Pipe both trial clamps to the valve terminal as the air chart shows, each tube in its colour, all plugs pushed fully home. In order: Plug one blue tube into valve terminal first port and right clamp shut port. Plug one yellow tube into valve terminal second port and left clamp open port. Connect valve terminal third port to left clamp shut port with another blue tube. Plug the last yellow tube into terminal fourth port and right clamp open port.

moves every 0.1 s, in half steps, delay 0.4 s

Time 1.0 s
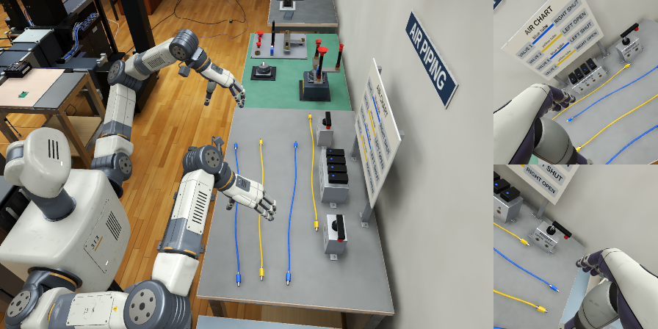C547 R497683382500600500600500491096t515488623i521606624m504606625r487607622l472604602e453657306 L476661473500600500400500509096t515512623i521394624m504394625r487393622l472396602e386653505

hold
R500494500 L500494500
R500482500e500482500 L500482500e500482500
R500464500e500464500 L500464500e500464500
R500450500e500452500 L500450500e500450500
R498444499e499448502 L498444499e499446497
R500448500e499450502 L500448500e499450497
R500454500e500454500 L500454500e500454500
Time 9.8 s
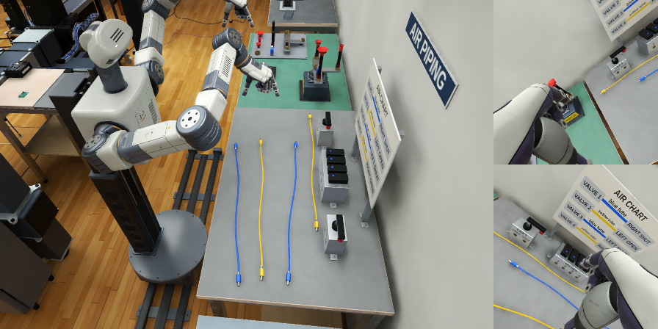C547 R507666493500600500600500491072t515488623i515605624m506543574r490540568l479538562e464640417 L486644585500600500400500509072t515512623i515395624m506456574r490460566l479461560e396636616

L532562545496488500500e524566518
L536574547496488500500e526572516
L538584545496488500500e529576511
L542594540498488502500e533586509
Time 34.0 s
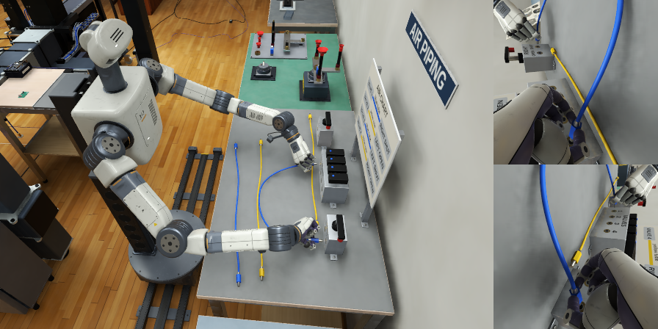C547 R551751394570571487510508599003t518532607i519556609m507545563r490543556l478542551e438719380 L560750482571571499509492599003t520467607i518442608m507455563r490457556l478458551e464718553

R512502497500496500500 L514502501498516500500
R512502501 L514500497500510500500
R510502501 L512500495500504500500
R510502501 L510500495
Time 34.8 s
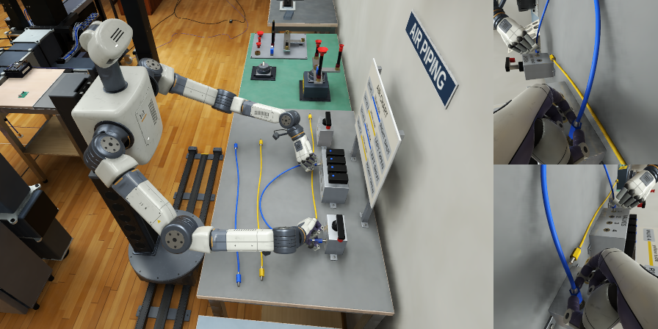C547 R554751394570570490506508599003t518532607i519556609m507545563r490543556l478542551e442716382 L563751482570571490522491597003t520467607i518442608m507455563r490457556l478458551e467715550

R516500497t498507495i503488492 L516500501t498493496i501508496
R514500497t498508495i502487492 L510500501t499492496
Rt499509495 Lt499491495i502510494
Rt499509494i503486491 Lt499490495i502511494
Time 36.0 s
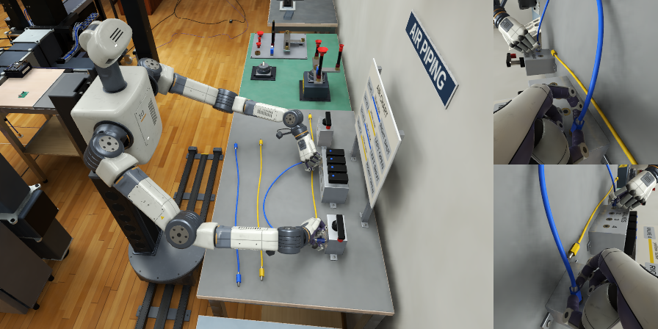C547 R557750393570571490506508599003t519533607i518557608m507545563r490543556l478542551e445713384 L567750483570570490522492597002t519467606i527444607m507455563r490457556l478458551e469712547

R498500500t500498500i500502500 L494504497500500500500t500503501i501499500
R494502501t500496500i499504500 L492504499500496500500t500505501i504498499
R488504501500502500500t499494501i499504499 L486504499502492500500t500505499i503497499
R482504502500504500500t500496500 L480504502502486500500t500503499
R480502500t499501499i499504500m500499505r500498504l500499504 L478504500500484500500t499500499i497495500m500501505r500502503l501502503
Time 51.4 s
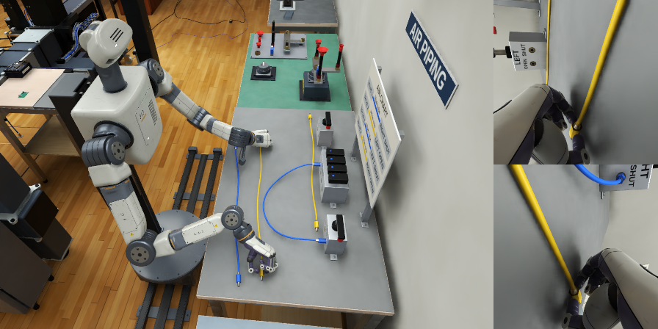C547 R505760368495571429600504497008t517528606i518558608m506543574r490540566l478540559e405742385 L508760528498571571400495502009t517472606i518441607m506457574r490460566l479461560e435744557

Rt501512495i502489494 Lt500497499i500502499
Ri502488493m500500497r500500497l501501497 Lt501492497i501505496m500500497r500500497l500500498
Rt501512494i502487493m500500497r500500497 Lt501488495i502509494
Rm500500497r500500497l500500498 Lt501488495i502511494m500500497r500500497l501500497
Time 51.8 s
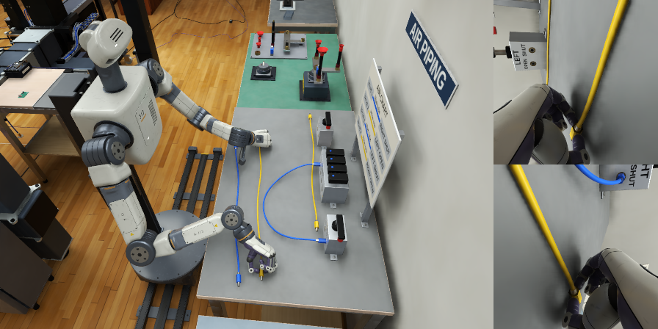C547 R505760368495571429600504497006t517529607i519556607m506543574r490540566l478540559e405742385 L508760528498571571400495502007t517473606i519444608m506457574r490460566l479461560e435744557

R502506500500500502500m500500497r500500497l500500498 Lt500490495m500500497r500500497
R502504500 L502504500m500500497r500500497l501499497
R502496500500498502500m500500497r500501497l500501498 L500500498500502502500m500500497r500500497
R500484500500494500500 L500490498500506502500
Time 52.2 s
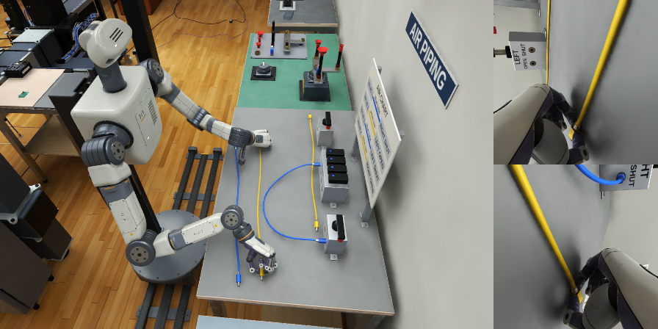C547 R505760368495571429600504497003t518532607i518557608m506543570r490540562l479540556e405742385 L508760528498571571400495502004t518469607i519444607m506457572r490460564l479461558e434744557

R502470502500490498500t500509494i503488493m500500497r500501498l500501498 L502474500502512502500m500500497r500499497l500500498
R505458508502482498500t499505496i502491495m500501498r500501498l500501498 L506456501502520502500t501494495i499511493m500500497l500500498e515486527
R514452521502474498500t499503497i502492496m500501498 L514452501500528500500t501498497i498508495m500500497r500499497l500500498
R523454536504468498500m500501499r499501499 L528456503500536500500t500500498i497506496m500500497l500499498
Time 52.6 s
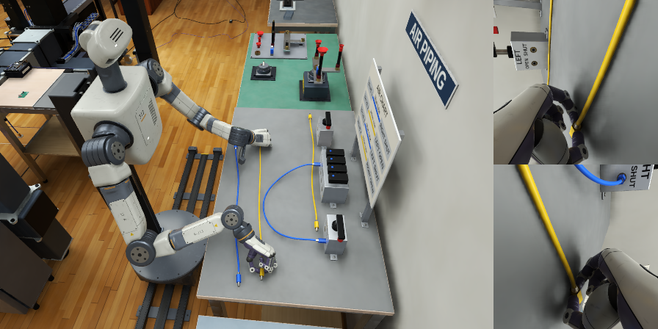C547 R505759368495571429600505498003t519532607i518556608m506544566r490541559l479541553e406742385 L508759528498571570400495503002t518467607i522444608m506457568r490460560l479460554e435743557

R535460553504466496500r499501499 L543462506500538502500t500500498m500499498r500499498
R544466564504466496500 L553466507500538502500l500499499
R549472572504464496500 L559472507500538500500t500497497i501507496m500499499r499498499
R549474576504464496500r500501500 L559474509500540500500t500495497l500499500
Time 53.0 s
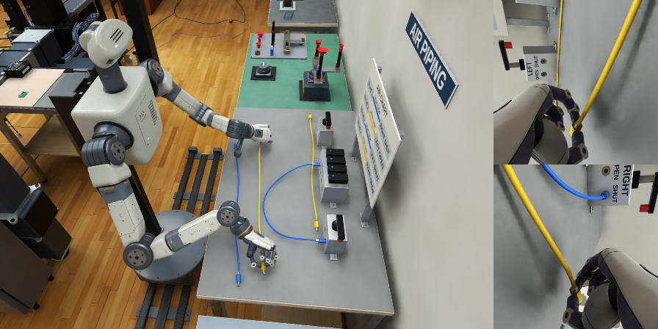C547 R507751371506571430599504513003t519532607i519556608m506544563r490542556l478542551e405740381 L510751528509570570402494518002t518468607i521444608m506457565r490459557l479460552e437741561

R548478580504466496500t499504497 L555478511500538500500t500494496i501509495
R544482588504468498500 L549482514500536500500t500493495i501510494
R539488595504470498500 L543490514500534500500t500492494i502512493
R535494601504472496500t499503497 L538494517500532500500
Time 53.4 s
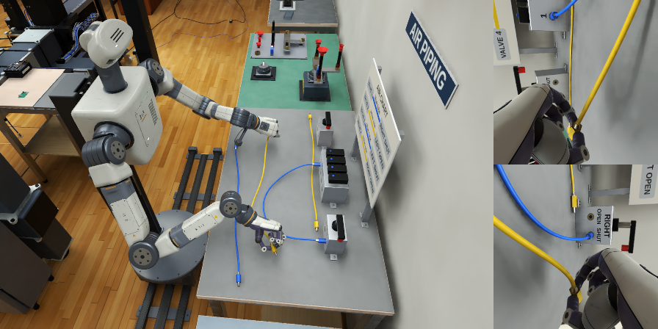C547 R515745382523572435594501534003t519532607i520556608m506545563r490542556l478542551e410738380 L520745529525570567409493541004t518469606i519444608m506456563r490458556l478459551e440736569

R534498603504472496500 L534496517498530500500t499492494
R534498607504472498500 L532498517498530500500
R534496605504472498500 L534498517500530500500
R532498606504474498500 L534498517500530500500
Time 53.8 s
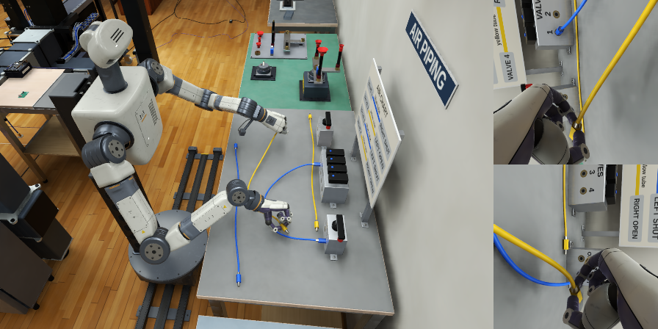C547 R525741400538573443584498554003t518532607i520557608m506545563r490543556l478542551e418736384 L531741531541570559422492562003t519468607i519444608m506455562r490457556l478458551e442731576

R532498606504474496500t499504497 L532498517500530500500
R532498608504472496500 L532498517500530500500
R534498605502472498500 L534498517500530500500t501493495i498513492
R534498603502474498500t499505496i501490495 L534500517500530502500
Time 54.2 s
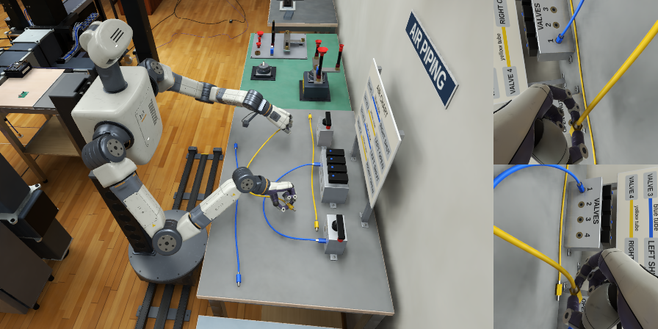C547 R533740425551573455570495571003t518532607i520557608m506545563r490543556l478542551e426736391 L540740535553570548439492579002t518467606i524444608m506455562r490457556l478458551e442726583

R534498603504474496500t499504496i500491495 L534500517500530502500
R534498603504472496500t500505496i501490495e545470530 L534500517500528500500i503512492
R534504591504472496500t500507495i502489493e544464520 L533504513498530500500
R537514573504470498500t500508495i503488493 L535514511500532500500t499494495i502511494
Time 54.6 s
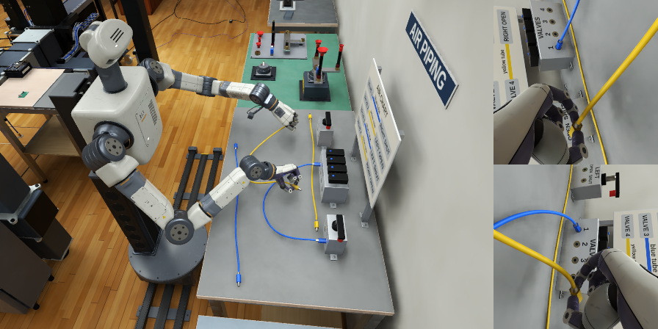C547 R540740447560573466556493583003t518532607i520557608m506545563r490543556l478542551e435735400 L547740538562570536457492590003t519467607i520443609m506455562r490457556l478458551e443720588

R537530549504468498500t500509494i501487492 L539526506500534500500t499493494i502512493
R541538526504466498500t500510493i501486491 L540538500500536500500t499494495i502511493
R539542506504470498500t500511493i503486491 L538542497500534502500t499498497i500508495
R536536495504474496500 L536538497500530500500t500499498
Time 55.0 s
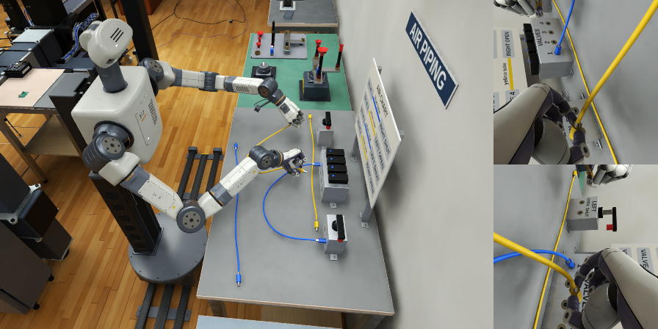C547 R547740465566572478541490591003t518532607i520556609m506545563r490543556l478542551e444729407 L553740540567570524474491596003t520467607i518443608m506455562r490457556l478458551e446714590

R528526493504480496500 L528524495500522500500t499499497i501506496
R520514496504486498500t499507495i501490494 L518514496500516500500i501506497
R510506499t499503497i501493496 L508506499
Ri502492496
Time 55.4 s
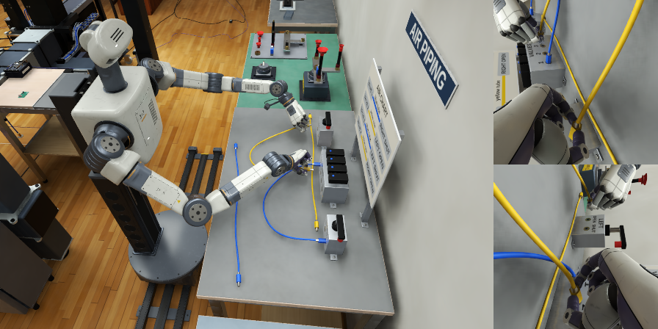C547 R555747473570571494520488597003t518532607i519556609m506545563r490543556l478542551e450723409 L561747540570571508497491600003t519468607i518443608m506455562r490457556l478458551e452713585

hold
hold
L500500500
L500500500502502500500
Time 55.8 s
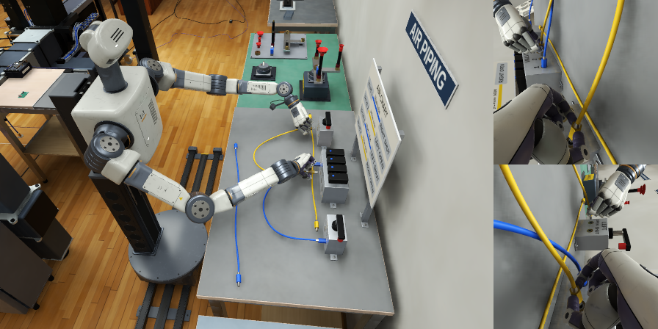C547 R559750473571570503510486598003t518532607i518557609m506545563r490543556l478542551e452720410 L565751539571571499509492599004t519469606i519444608m506455562r490457556l478458551e457713579

R502500498500496500500 L504500502502504500500
R506500495500494500500 L508500501500508500500
R510498495500494500500 L512500499498510500500
R512500499500494500500 L512500497500510500500
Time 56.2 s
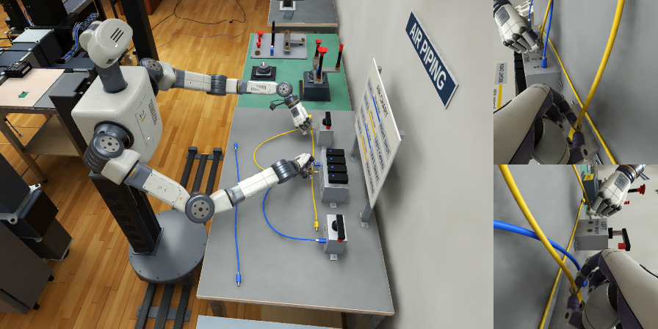C547 R559750473572570503510486598003t518532607i519557609m506545563r490543556l478542551e452720410 L565751539571571500509491599004t519469606i519444608m506455562r490457556l478458551e457713579

R512502501 L512502495
R512502503 L510502495
R510500501 L510502495
R510500501 L512500499
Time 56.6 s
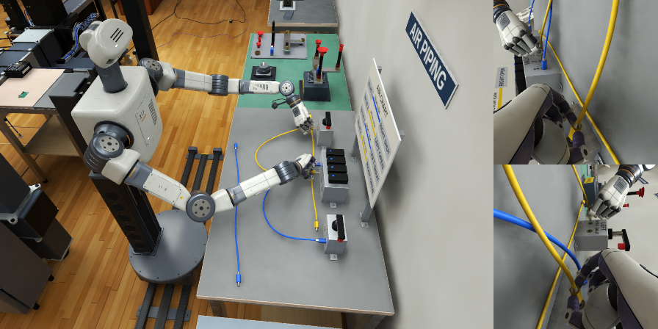C547 R560750472571570505507486599003t518532607i519557609m506545563r490543556l478542551e453719410 L566751539571571496514491599004t519469606i519444608m506455562r490457556l478458551e459711577

R512500499 L514498499
R516500497 L516496499t498497498i502507496
R516498497t498504497i501491495 L516496501t498495498i502508496
R516500495t498506496i501489494 L516498501t498494497i502509495
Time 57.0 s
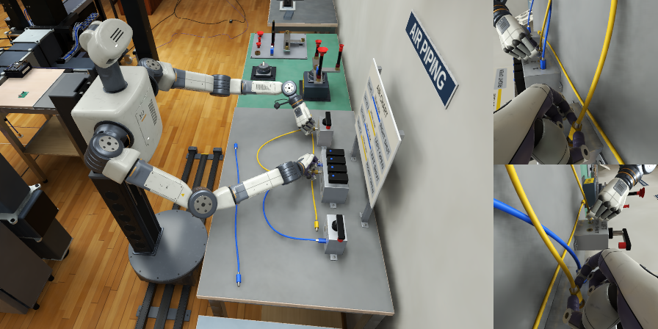C547 R562750473571570506505486599003t518532607i519557609m506545563r490543556l478542551e455717413 L569751538571571495516491598004t519469606i519444608m506455562r490457556l478458551e461710574

R512500497t498507495i501488493 Lt498493496i501510494
Rt498508495i502487492 Lt498493495i501512493
Rt498510494i501486491 Lt498492495
R506502499
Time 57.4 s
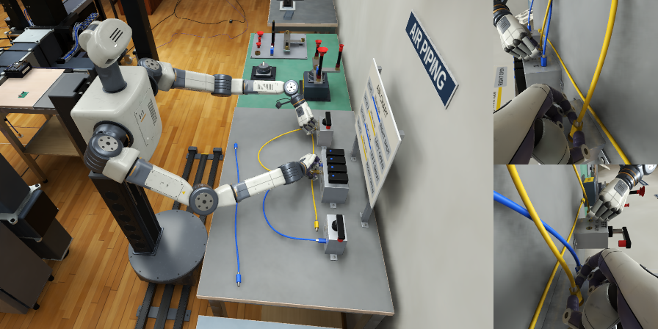C547 R564750472571570506505486599003t519532607i519557608m506545563r490543556l478542551e456716415 L571750539571571495516491598004t519468607i520444608m506455562r490457556l478458551e464709572

Rt499510494i499487492
Rt500510494
R506500497t500506497i500491495 L506500499t499495497i502508496
R502502498t500501499i500498499 L502500500t500499499i500502499
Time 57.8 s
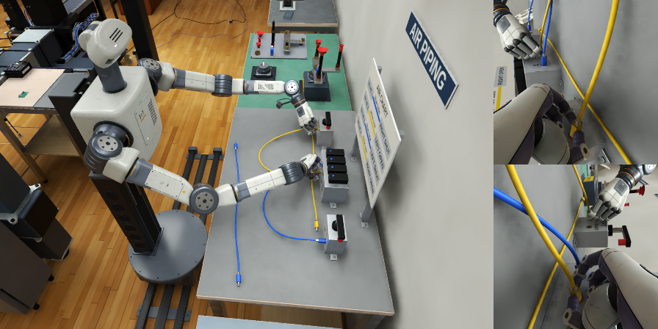C547 R565750472571570506505486599003t518532607i521556608m506545563r490543556l478542551e456715415 L571750538570571495516491598003t519468607i518443608m506455562r490457556l478458551e464708571

R498502498t500498500i500502500 L498500500t500502500i500498500
R494504501t500495501i501504500 L494502499500498500500t500504501i499496500
R488504501500502500500t499494501i500508500m500500502r500499501l500499501 L488502501500496500500t499505500i499495500
R482504502500504500500t499496499i498507499m500499506r500500503l500500503 L482504502500492500500t500504500
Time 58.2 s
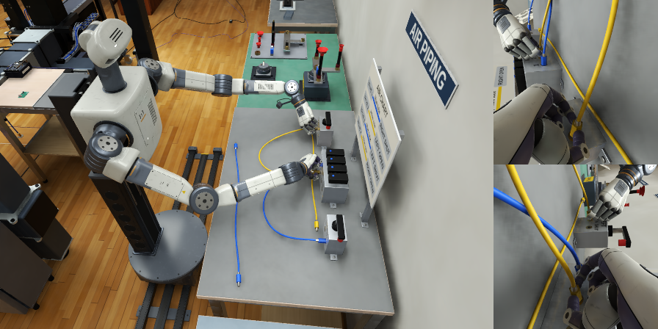C547 R565750472571570506505486599003t518532607i519557609m506545563r490543556l478542551e456715415 L571750538571571495516491598003t520468607i519443608m506455562r490457556l478458551e464708571

R478502504500506500500t500501499i499506500r500499504l500499504 L478502502500492500500t500501499i500496500m500500502r500501501l500501501
R482502504t500503499i498501500m500500506r500497504l501498506 L480504502500494500500t499498500m500501506r500501502l500500503
R488502503i499499500m500500506r500498505 L488502501500496498500m500502507r500502506l500501504
R494502501500502502500r500499505l500500502 Lt499498500m500501507r500501504l501502506
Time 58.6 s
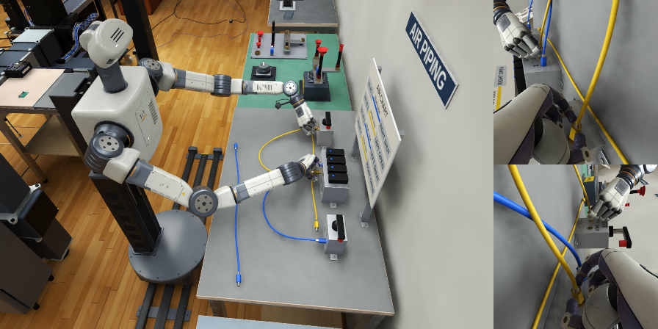C547 R564751472571570506506486599010t518528608i520561608m506545563r490543556l478542551e455717414 L570751538571571496515491598009t520471607i518439608m506455562r490457556l478458551e462710573

Rl500500502 Lm500500506r500501507
R500498500500500500500m500500501r500500502 Ll501500502
Rr500500501 Lr500501503l500500502
Rr500500501l501499501 Lt499500500r500500501
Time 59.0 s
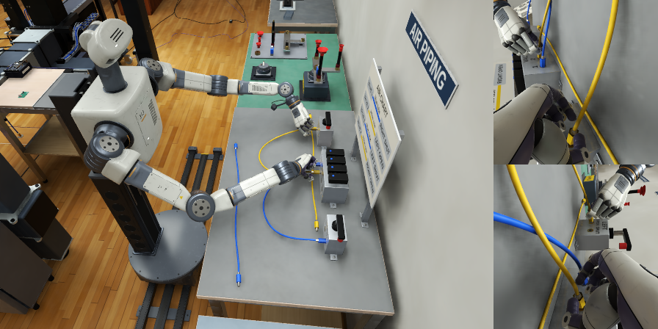C547 R560751473572570504509486599010t518529607i518565608m506544572r490540563l478540558e453719411 L566751539571570499510491599010t518471607i518436608m506457569r490459560l478459554e458712577

Rt500503500i500496500 Lt499497500i500504500m500500501r500500501l501501502
Rt500505500i500495500 Lt499495500i500505500
Ri501495500 Li500505500
Ri501494500 Li500505500
Ri501494500 Li501505500
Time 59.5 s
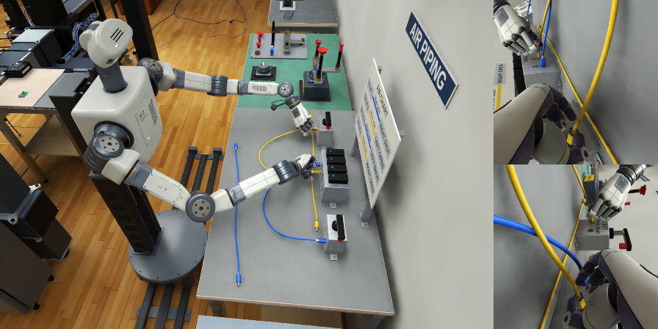C547 R560751473571570504509486599009t517530607i518565608m506544574r490540566l478539560e453720411 L566751539571570499510491599009t518470607i518435608m506457574r490460565l478460559e458713578

Rt500502500i500494500 Lt500498500i501505500
Rt500497499i500494499 L500500500t500502499i501506499
Rt500496500i501495499 Li500505499
R502502500t500500499i500498499 Lt500500499i500502499
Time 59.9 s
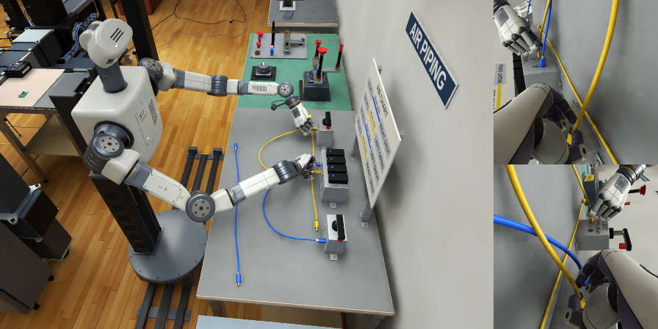C547 R560751473571570504509486599002t518534607i519559608m506544574r490540566l479539560e453720411 L566751539571570499510491599002t517466607i518441608m506457574r490460566l479461560e458713578

Rt500505499i500497498m500500499r500500498l500500498 Lt501495498i501503498m500500498r500500498l500500498
Rt500506498i500497498m500500497r500500497 Lt501494498m500500497r500500497
R502500498r500500497l501500497 L502500500m500500497l501500497
R506500497t501505498i501496498m500500497r500500497 L506500499t500495498i500504498m500500497r500500497
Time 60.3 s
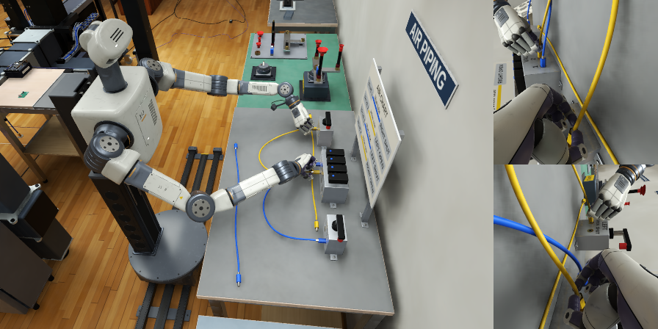C547 R560751473571570504509486599000t518533606i519553608m506544574r490540566l479539560e453720411 L566751539571570499510491599000t517467607i519446608m506457574r490460566l479461560e458713578

R512500497500498500500t500505498m500500497r500500497l501501497 L510500499500502500500t500495498m500500497r500500497l501499497
R516500499t500506498i501494497m500500497r500500497 L516500499t500494498i500505497m500500497r500500497
R522500496500496500500t500507497m500500497r500500497l500500498 L522500500500502500500i501506497m500500497r500500497l500500498
R526502494t500508497i501493496m500500497r500501497l500500498 L526500500500502500500t500493497i501507496m500500497r500499497l500500498
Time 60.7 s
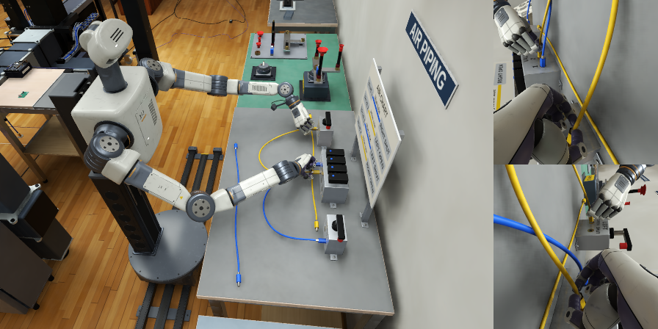C547 R560751473571570504509486599000t518534606i519552608m507544571r490540564l479539558e453719411 L567751539571570499510491599000t518465606i520447608m506457572r490460564l479461558e458712577

R528502493500498498500t500509497i501492496m500500497l500500498 L528500499500502500500t500492497m500500497l500500498
R526504496500498498500i502491496m500500497r500501498l500501498 L528502497500502500500t501491497i502509496m500500497r500499497l500499498
R522502494t500509497 Lt500491497i502509496
Rm500501498r499501498l500501499 Lm500499498r500499498l500499499
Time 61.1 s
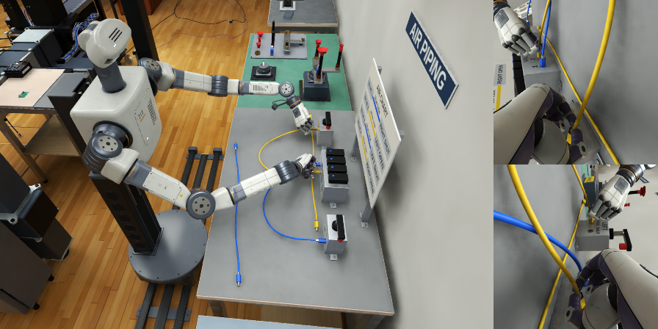C547 R561751473571570505507486599000t518535605i519552607m507544568r490540560l479540555e454718413 L567751539571570499511490599000t518465605i519447607m506457568r490460560l479460555e460712575

Rl500501499 Ll500499499
hold
Rr500502499l500501499 Lm500499499r499498499
R518500494 L520500498
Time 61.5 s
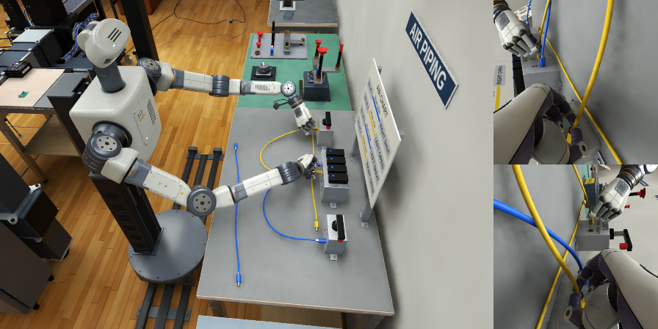C547 R562751473572570506505486599000t519535605i519552607m507544564r490541557l479540552e455717414 L569751539571571497513490599000t519464605i519447607m507457564r490459557l478459552e462710573

R512500495 L512500499
R504500498 L506500499
R498500498 L498500500
R494500501 L494498501
Ri502491495
Lt500493497i501507496
